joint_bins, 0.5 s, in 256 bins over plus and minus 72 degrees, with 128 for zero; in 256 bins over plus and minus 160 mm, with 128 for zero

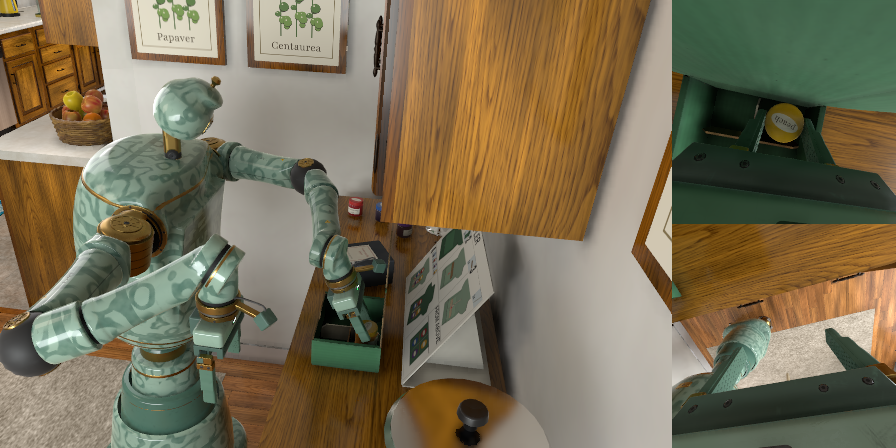R joints 86 91 -54 119 158 -143 87, 358 -442 199, -1 0 -100, 0 -100 0, 110. L joints 105 -14 -103 63 102 -90 109, 573 -129 78, 43 2 -90, 2 -100 -1, 49. Torso joints 313. Base. Camera 632 -1121 859, -12 88 -47, 99 16 4

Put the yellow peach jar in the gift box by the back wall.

128 128 128 128 128 128 128 255 124 127 126 126 123 131 128 147 128 128 128 128
